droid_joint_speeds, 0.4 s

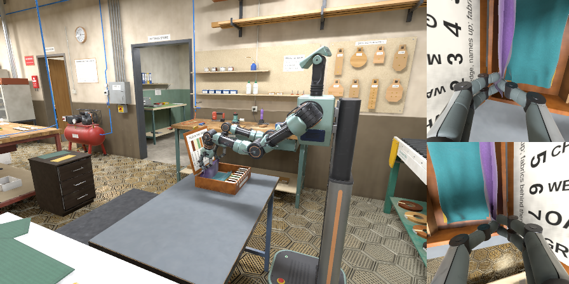R joints 44 -12 59 -3 -89 6, 684 -106 933, 25 12 -96, 97 -1 25, 0, tips 0 -8 143, 12 5 145, -12 5 145. L joints 45 -12 57 -3 -87 6, 686 101 923, 25 -13 -96, -97 1 -25, 0, tips 0 7 144, 12 -5 145, -12 -5 146. Torso joints 766. Base. Camera 14 1407 1458, 41 -88 -24, -91 -42 0

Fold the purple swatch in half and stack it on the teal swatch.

[0.00, 0.00, 0.00, 0.00, 0.00, 0.00, 1.00, 0.000, 0.000, 0.000, 0.000, 0.000, 0.000, 0.000, 0.000, 0.000, 0.00, 0.00, 0.01, 0.00, 0.00, 0.00, 1.00, 0.000, 0.000, 0.000, 0.000, 0.000, 0.000, 0.000, 0.000, 0.000, 0.000, 0.000, 0.000, 0.000]
